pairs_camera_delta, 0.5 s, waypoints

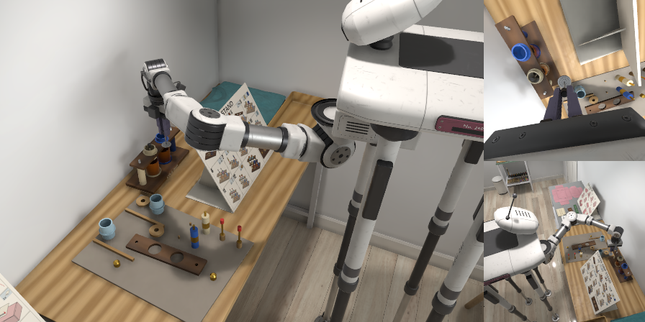R -258 -100 1481, 0 77 64, 84 35 -42, 11. Base. Camera 1126, 1 -77 -64

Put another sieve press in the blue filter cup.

position x=-38 y=-64 z=+97 rotation rx=+0.2 ry=-6.4 rz=-4.5 grip=-11
